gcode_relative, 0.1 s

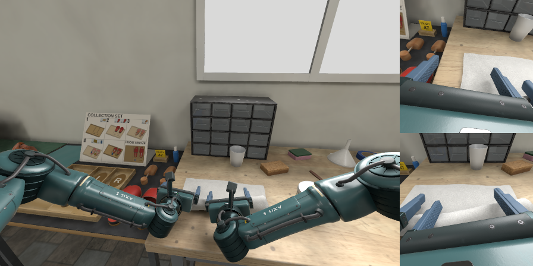R 547 -27 52, 95 -1 -30, 6 -97 22, 109. L 577 140 37, 94 -1 -33, -5 -99 -11, 110. Base. Camera 119 12 465, 91 12 -40, 14 -99 0

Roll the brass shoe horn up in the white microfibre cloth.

T1 G91 G1 X8.7 Y-0.3 Z-0.9 A0.0 B0.0 C0.0 S109.8
T2 G91 G1 X-5.1 Y0.4 Z4.7 A0.0 B0.0 C0.0 S110.0
